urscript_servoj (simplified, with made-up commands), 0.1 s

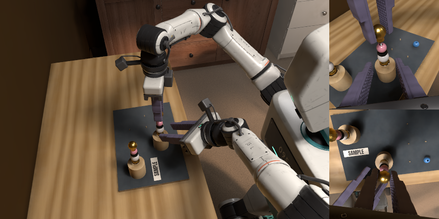R joints 133 39 -103 87 -58 106 -116, 439 -216 168, -1 0 -100, -26 -97 0, 24. L joints 137 3 -109 114 64 -38 93, 413 -188 108, 55 -60 -58, -74 -68 0, 46. Torso joints 203. Base. Camera 490 364 807, -8 -68 -73, -99 16 -4
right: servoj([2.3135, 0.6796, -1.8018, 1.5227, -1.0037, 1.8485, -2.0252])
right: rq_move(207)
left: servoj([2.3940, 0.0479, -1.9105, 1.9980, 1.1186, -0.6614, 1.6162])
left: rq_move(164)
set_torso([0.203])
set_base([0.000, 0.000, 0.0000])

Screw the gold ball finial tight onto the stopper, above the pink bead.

right: rq_move(231)
left: servoj([2.3847, 0.0449, -1.9131, 1.9940, 1.0980, -0.6639, 1.6279])
